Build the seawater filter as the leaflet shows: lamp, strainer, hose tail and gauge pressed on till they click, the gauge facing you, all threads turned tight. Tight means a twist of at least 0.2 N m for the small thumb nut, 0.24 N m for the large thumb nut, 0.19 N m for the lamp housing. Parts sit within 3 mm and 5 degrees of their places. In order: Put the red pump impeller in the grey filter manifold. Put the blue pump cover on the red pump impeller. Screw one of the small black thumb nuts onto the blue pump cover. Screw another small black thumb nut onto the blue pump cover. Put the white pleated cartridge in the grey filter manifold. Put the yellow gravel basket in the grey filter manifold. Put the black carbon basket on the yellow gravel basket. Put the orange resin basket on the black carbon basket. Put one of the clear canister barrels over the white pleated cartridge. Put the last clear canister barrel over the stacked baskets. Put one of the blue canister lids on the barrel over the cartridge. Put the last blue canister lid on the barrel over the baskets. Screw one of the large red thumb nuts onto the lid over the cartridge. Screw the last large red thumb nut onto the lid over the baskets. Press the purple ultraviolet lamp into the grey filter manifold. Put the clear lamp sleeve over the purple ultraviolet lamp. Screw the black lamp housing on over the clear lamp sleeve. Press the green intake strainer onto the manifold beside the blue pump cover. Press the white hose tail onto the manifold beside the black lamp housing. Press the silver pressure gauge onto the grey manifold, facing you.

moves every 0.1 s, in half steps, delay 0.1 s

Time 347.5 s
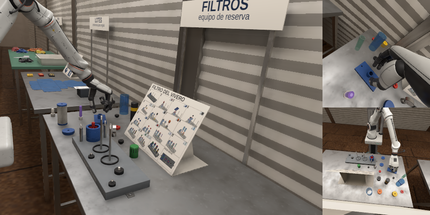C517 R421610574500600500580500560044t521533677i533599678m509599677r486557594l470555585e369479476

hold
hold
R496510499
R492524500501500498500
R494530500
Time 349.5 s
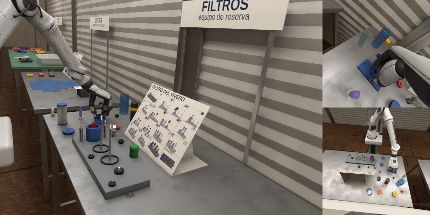C517 R420618574500600500580500560021t521545677i534587679m509587678r486557594l470555585e370483480

Rt501511497i499492498m500496498r500500498l501500499
Rt502519495i499489497m500494497r500500496l501501496
Rt502520495i498490497m500493497r500500496
Rr500500496l501501496
Ri498490497m499492497r500500496l501501496
Rt502519494m499492496r500501496
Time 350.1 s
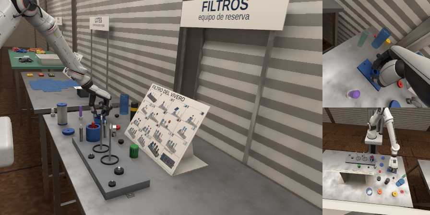C517 R420618574500600500580500560018t521546677i534586678m509585678r486557589l470557581e370483480

Rt502520494i498489496r500501496l500501497
Rr500501496l500501497
R499494496t503521493i498488496m500491496r500501496l500501497
R500472492r500501496l500501497
R502448484t503522493l500501497
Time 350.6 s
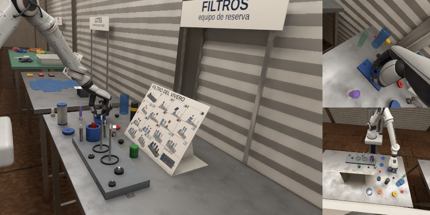C517 R420618574500600500580500560017t521546677i534585678m509585677r486558583l470558575e370483480

R506434456t503523493i497487496m499490496r499502498
R510436428t503524492
R513440410r499502499
R513448402500504500500i497486495m500489495
R513460404498518501500t504524492
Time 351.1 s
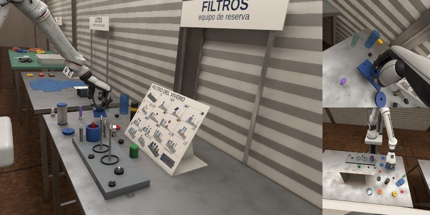C517 R423603561501600501580499560017t521547676i534586678m508585677r486560580l469559572e367472464

R513468412498530501500
R511476424498536501500
R510478434498538501500
R509480440498538501500
R508484444496538501500
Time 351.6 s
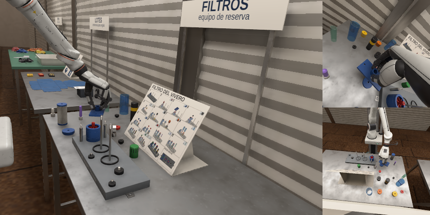C517 R426594539500600501593499537017t521547676i534586678m509585677r486561580l469559572e361465450

R507484446496538499500
R507484448498538499500
R509486448498538501500
R509486448498538501500
R508486450498538499500
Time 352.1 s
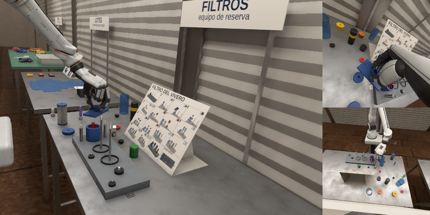C517 R428590525500600501600500502017t521547676i534586678m509585677r486561580l469559572e359463445

R509486448498538499500
R509486446498538501500
R508486444498540501500
R508488442498538499500
R510490436496538499500
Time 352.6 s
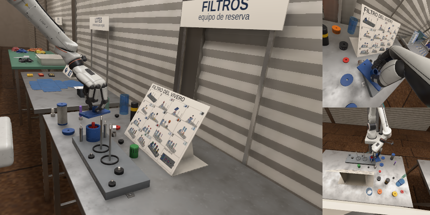C517 R430586511500600501594500467017t521547676i534586678m509585677r486561580l469559572e358462442

R510494436498534501500
R511498441498530501500
R507504452498522499500
R504510470498514499500
R502510486
